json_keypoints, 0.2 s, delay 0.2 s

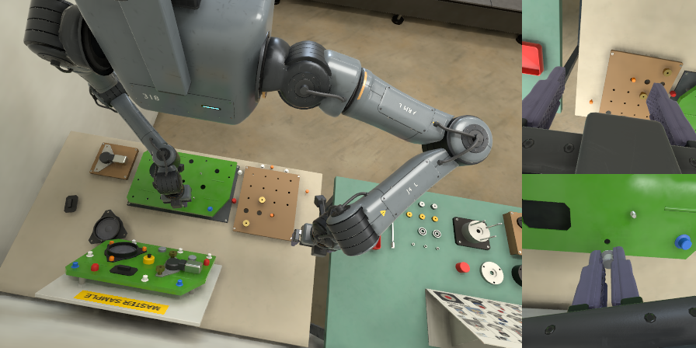R 168 -89 98, 0 0 -100, -26 96 0, 12. L 279 369 320, 0 0 -100, 0 -100 0, 94. Base. Camera 451 206 1135, -40 -2 -92, -17 98 5
{"right": {"points": [167.9, -88.7, 218.0, 172.0, -103.8, 98.0, 163.7, -73.3, 98.0]}, "left": {"points": [279.2, 368.8, 439.8, 279.1, 311.6, 319.9, 279.1, 425.6, 319.7]}, "base": [0.0, 0.0, 0.000]}

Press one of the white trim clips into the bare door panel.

{"right": {"points": [167.1, -90.3, 206.7, 169.8, -100.0, 86.7, 164.5, -80.7, 86.7]}, "left": {"points": [279.7, 369.4, 440.3, 279.7, 312.4, 320.3, 279.7, 426.4, 320.3]}, "base": [0.0, -0.1, 0.000]}
